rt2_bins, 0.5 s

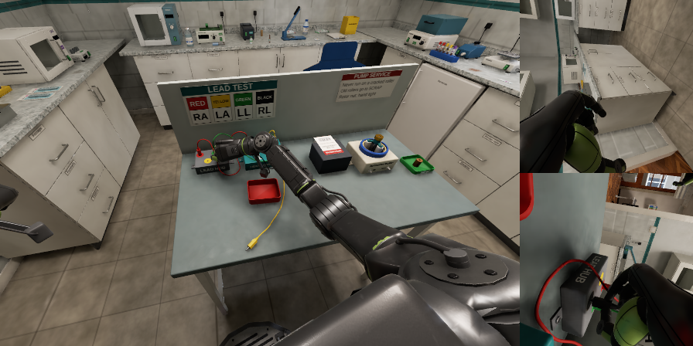R 699 -151 63, 85 6 -52, -6 100 2, 1, tips 16 35 106, 18 58 108, 7 45 63, -10 43 56, -22 42 51. L 516 375 202, 18 68 -71, -97 25 0, 47, tips 15 -4 123, 15 -89 124, 6 -43 74, -10 -40 66, -22 -39 59. Base. Camera 96 -33 557, 63 -30 -71, -42 -91 0

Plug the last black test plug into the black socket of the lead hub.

0 128 126 122 128 128 128 255 128 128 128 128 128 128 128 128 128 128 128 128 128 128 128 128 128 128 128 128 128 130 128 128 128 128 128 128 128 128 128 128 128 128 128 128 128 128 128 128
